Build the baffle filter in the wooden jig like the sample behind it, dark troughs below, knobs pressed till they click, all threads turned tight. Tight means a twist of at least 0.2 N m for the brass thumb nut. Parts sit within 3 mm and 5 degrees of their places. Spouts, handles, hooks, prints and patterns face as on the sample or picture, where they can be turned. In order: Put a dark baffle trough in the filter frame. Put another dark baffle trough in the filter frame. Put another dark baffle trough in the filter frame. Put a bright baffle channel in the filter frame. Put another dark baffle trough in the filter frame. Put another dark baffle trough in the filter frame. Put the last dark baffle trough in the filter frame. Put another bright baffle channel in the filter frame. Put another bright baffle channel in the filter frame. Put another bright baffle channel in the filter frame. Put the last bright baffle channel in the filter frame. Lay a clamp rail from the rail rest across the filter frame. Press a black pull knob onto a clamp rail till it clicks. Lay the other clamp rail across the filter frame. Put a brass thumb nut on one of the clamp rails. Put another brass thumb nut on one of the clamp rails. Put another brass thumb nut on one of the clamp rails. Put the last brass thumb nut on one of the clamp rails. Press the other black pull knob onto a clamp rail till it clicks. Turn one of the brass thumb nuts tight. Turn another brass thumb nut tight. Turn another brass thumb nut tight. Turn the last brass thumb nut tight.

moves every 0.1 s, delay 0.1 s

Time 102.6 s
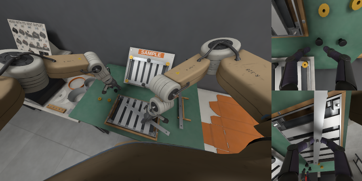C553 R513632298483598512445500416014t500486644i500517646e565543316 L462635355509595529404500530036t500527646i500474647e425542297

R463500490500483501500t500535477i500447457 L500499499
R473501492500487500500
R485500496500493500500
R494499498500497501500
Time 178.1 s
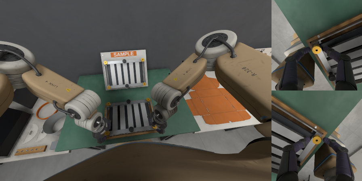C553 R529637287501600500570499428035t500474646i500526647e562539316 L460638278500600500518500598036t500527646i500474646e421537297

R500499499500440501500e500495500 L501499498501440500500
R500498498500439500500 L500498499501439500500
R501499499500440500500 L500499499500440500500
R500499499500440500500e498494501 L500499499500439500500
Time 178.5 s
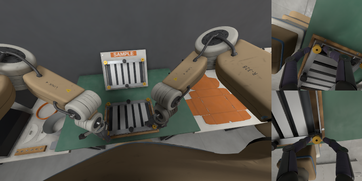C553 R529637287500600500600500506035t500474646i500526647e561536316 L460637278500600500437500578036t500527646i500474646e421538297

R500499499500441501500 L500499498500440500500
R500499499500440500500 L500499499500440500500e496504499
R500499499500439500500t500504500i500495500 L500499499500439500500t500495500i500504500
R500498499500440500500 L500499499500440500500
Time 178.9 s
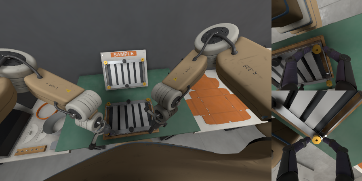C553 R529638287500600500562500578035t500474646i500526647e560535316 L460638278500600500400500505035t500527646i500474646e420541297

R501498499500441500500t500504500i500495500e498493499 L500499499500440500500t500495500i500504500e497503499
R500499499500448500500t500504500i500495500 L501499499500448500500t500495500i500504500
R500499499500458500500t500504500i500495500 L500498499501458500500t500495500i500504500
R500499499500474500500t500504500i500495500 L500498498501474500500t500499500i500504500
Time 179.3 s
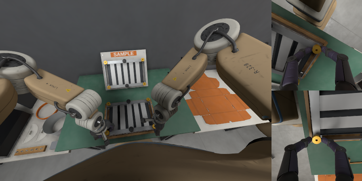C553 R529637287500600500489500599024t500479646i500520647e558532315 L460637278500600499426499433024t500520646i500479646e419542296

R501499499500493500500t500503499i500495498 L501499499500492500500i500501500
R501499499500514500500t500509497i500485494 L501499499500514500500t500493497i500509497
R500499499500532500500t500515494i500476489 L501499499500532500500t500486495i500518493
R500499498500547500500t500516493i500475488 L500499499500547500500t500481492i500525489
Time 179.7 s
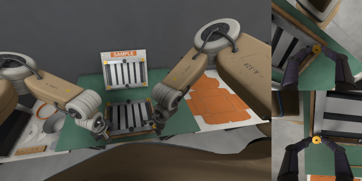C553 R529637287500600500488500599021t500480646i500518646e558532315 L460637278500600500427500432021t500519646i500481646e419543296

R500499498500556500500t500517493i500475489e505503501 L500499499500556500500e501493501
R500498498500560500500 L500498499500561500500
R500498499500561500500 L501498499500561500500t500483493
R500499499501561500500 L501498499500561500500
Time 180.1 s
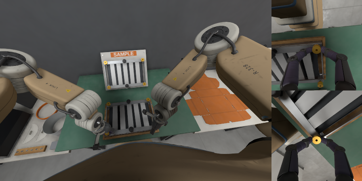C553 R529637287500600500561500579020t500481645i500517646e559534316 L460638278500600500400500503019t500518645i500482646e419541297

R500498499501561500500e504503501 L501498498500561500500e503493501
R500498499501561500500 L501498498500561500500
R500499499500562500500 L500498499500561501500
R500499499500561500500 L500499498500561500500
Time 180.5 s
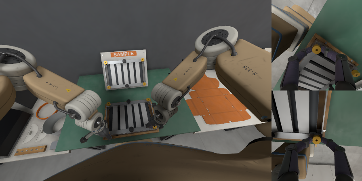C553 R529637287500600500599500515020t500481645i500517646e561536316 L460638278500600500430500571019t500518646i500482646e421539297

R500498499500561500500e503502500 L500499498500561500500e503493500
R500498499500560500500 L500498498500561500500
R500499499500561500500 L500498498500561501500
R500499499500560499500 L500499499500560500500
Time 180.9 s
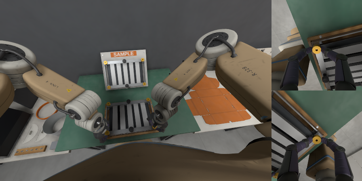C553 R529637287500600500568500427019t500481645i500517646e562538316 L460638278500600500520500598019t500518646i500482646e422537297

R501498499500560499500 L500499499500560500500
R500498499501561499500e503504501 L500498499500561500500e503494501
R501499499501560500500 L500498499500560500500
R501499499500561500500e504502500 L500498499500561500500
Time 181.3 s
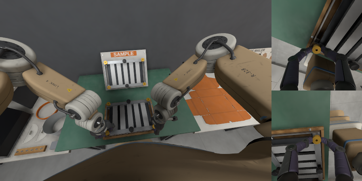C553 R529637287501600500490500401019t500481645i500518646e563540316 L461638278500600500586500550019t500518646i500482646e423535297

R501498499500562500500 L500499499500562500500
R501498499500562500500 L500499499500562500500e503494500
R501499499500561500500 L500498499500561500500
R501499499500560500500 L500498499500560500500
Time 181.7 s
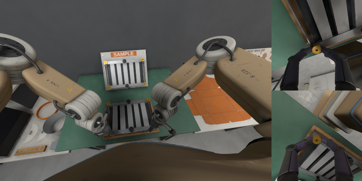C553 R529637287500600500417500444019t500482645i500518646e564542316 L461638278500600500594500467019t500518646i500482646e425533297

R501499499500561499500 L500498499500561500500e504494500
R500498499500561499500 L500499499500561500500
R501498499500559500500e502502499 L500499499500559500500
R501499499501553500500 L500498499500553500500
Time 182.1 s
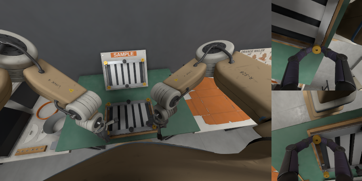C553 R529638287501600499403501526019t500482645i500518646e565545316 L460638278500600500536500407019t500518646i500482646e427531298

R500499499500543500500e498492501 L500498499500543500500
R500498499500526500500 L500498499500526500500
hold
hold
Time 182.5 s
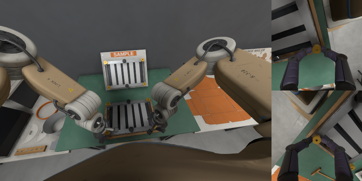C553 R529638287500600500428500570019t500482645i500518646e565543316 L460638278500600500486500401019t500518646i500482646e428529298

hold
Rt500508497i500487495 Lt500491497i500512496
R501499499500499500500t500501500i500499500 L500499499500499500500t500499500i500501500
R501499499500497500500t500498500i500502500 L500499499500497500500t500502500i500498500
R500499498500494500500t500496500i500504500 L500499499500494500500t500504500i500496500
R500499499500482500500t500493500i500506500 L500499499500482500500t500506500i500494500
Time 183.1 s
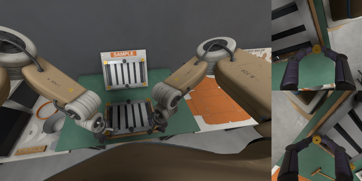C553 R529638287500600500427500568023t500480646i500520647e565543316 L460638278500600500488500401022t500520646i500480646e428529298

R500499499500467500500i500506500e498495500 L501499499500469500500t500506500i500494500e499500500
R500498499500454500500t500497500i500504500 L500498499501457500500i500496500
R500498498500446500500 L500498499501449500500
R500499498500441500500 L500499498500444500500
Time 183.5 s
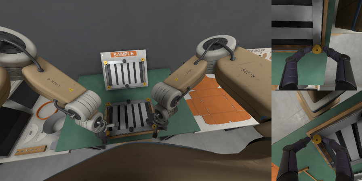C553 R529638287500600500406500533035t500474646i500525647e564541316 L460638278500600500527500404035t500526646i500474646e427530297

R500499499500439500500e497494500 L500499499500443500500
R500499499500439500500 L500499499500443500500
R500498499500440500500 L500499499501442500500e496505500
R500498498500440500500 L500499499501442500500
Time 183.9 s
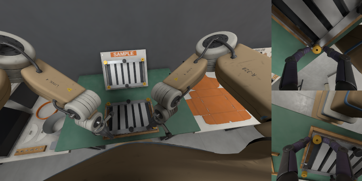C553 R529637287500600500412500452035t500474646i500526647e563539316 L460637278500600500587500451036t500527646i500474646e425532297

R500499499500440500500 L501499498500443500500
R500499499500440500500e497494500 L500499498500443500500e496503500
R500499499500440500500 L500499499500443500500
R500499499500439500500 L500499499501443500500
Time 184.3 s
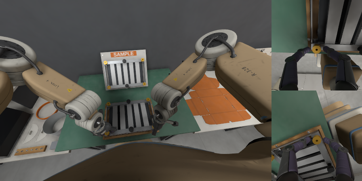C553 R529638287500600500478500402035t500474646i500526647e561538316 L460638278500600500595500530036t500527646i500474646e424534297

R500499499500440500500 L500499499500443500500
R500498499500441500500e497493500 L501498499500444500500
R500498498500440500500 L500499499500443500500
R500499499500439500500 L500499499500443500500e498502499
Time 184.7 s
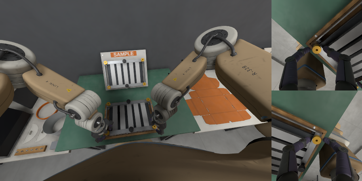C553 R529638287500600500559500419035t500474646i500526647e560536316 L460638278500600500545500590036t500527646i500474646e422536297

R500499499500440501500 L500499499500444500500
R500499499500440501500 L500498499500443500500
R501499499500440500500e496493499 L501499498500442500500
R500499499500441500500 L501499498500444500500
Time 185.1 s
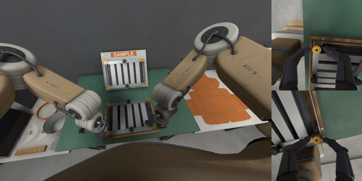C553 R529638287500600500600500492035t500474646i500526647e559534316 L460638278500600500465500594036t500527646i500474646e421538297

R500498499500440500500 L500499499500443500500
R500498499500440500500 L500498499500443500500e498501499
R500499499500440500500t500504500i500495500 L500499499500444500500t500495500i500505500
R500499499500441500500e504504501 L500499499500444500500
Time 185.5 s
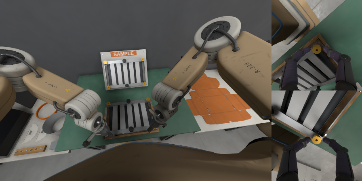C553 R529637287500600500572500569035t500474646i500526647e557531315 L460637278500600500408500540036t500527646i500474646e420540297

R501499499500442500500t500504500i500495500 L500499499500444500500t500495500
R500499498500448500500t500504500i500495500 L501499499500451500500t500495500i500505500
R500499499500458500500t500504500i500495500 L500499499500461500500t500495500i500504500
R500499499500475500500t500504500i500495500 L500499499500477500500t500498500i500504500
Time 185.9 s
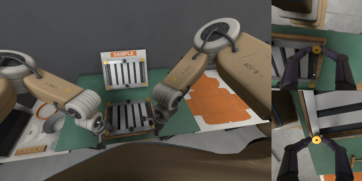C553 R529637287500600500500500600025t500479646i500520647e557532315 L460638278500600500406500466025t500521646i500479646e419542296

R500499499500493500500t500506498i500489496 L500499499500494500500i500501500
R500499499500514500500t500522490i500467483 L501499499500515500500t500484493i500524490
R500499499500532500500t500535479i500451464 L501499498501532500500t500469483i500543474
R500499499500547500500t500538475i500448458 L500498498501548500500t500460473i500552458e503493501
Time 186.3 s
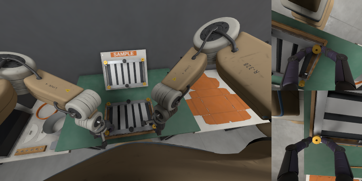C553 R529637287500600500485500599020t500481646i500518646e557532315 L460638278500600499411500454020t500519646i500482646e418543296

R500498498500555500500t500539475i500448458 L500498499500557501500t500461474i500551459
R499498499501558501500t500538476i500449459e503502501 L501498499500560501500
R499498499501561500500 L501498499500563500500t500462475
R499498500500561500500 L501498499500563500500
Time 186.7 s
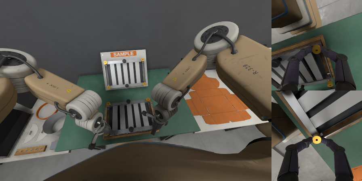C553 R529638287500600500554500584018t500483645i500517646e559534316 L460638278499600500404499527017t500517645i500483646e420541297

R499498500500560500500 L500498499500562500500e503493500
R500498500501561500500 L500498498500562500500
R500498500501561500500 L500498498500563500500
R500498500501560500500 L500498498500562501500
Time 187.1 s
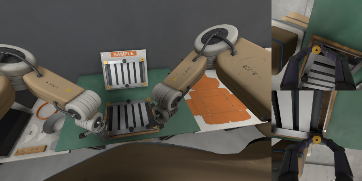C553 R529638286500600500599500514018t500483645i500517646e560536316 L460638278500600500459500591017t500517645i500483646e421538297

R500498501501560500500e504502500 L500498499500562501500e505493502
R501498500500560500500 L500498499500561500500
R501498500500560500500 L500498498500562500500
R501498500500560499500 L500498498500563500500e504492501
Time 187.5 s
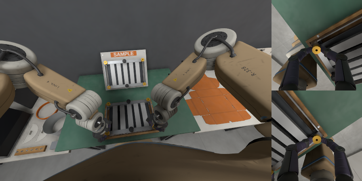C553 R529638287500600500576500435018t500483645i500517646e561538316 L461638278500600500544500590017t500517645i500483646e422537297

R502498500501561499500 L500498499501564500500
R502498499501561499500e503503501 L500498499501563500500
R502498499500560500500 L499498499500562500500
R502498499500560500500 L499498499500562500500
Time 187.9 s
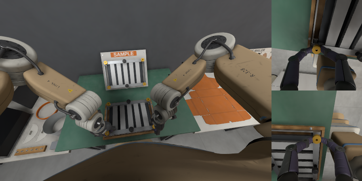C553 R529638287500600500502500400018t500482645i500517646e562540316 L461638278500600500597500522017t500517645i500483646e425534297

R502498499500560500500e504502500 L500498499500560500500e503493501
R502498498500561499500e502498501 L500498499500554500500
R502498498500559499500 L500498499500545500500
R502498498500552499500e501500500 L500498499500527500500
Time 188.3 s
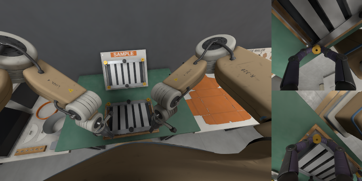C553 R529638287500600500426500433017t500483645i500517646e563541316 L461638278500600500582500443017t500517645i500483646e426532297

R501498499500542500500
R500498500500527500500 L500498499500503500500
hold
hold
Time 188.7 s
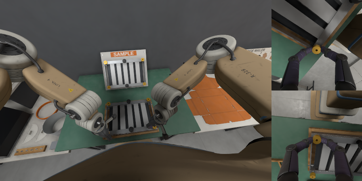C553 R529638287500600499401500485018t500483645i500517646e564542316 L461638278500600500568500426018t500517645i500483646e427531298

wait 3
L500497499
hold
hold
Rt500529484i500457472 Lt500470484i500543472
Rt500511496i500483494 Lt500489496i500517494
Rt500499500i500501500 Lt500501500i500499500
Rt500497500i500503500 Lt500503500i500497500
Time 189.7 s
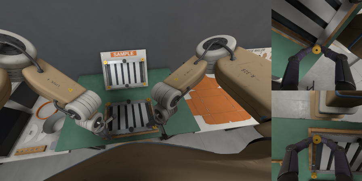C553 R529638287500600499401500486019t500482645i500518646e564542316 L460638278500600500567500426019t500518645i500482646e426531298

Rt500495500i500504500 Lt500504500i500496500
Rt500492500i500507500 Lt500507500i500493500
Rt500494501 Lt500507500
Lt500504500i500496500
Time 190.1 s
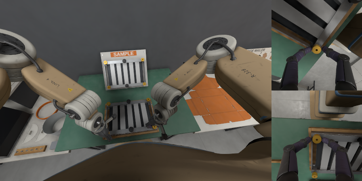C553 R529637287500600500401500487032t500475645i500524646e564542316 L460638278500600500567500425032t500524646i500476646e426531297

hold
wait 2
R500497498 L500497499
R500496498 L500495499
R500492499 L500492499500499500500
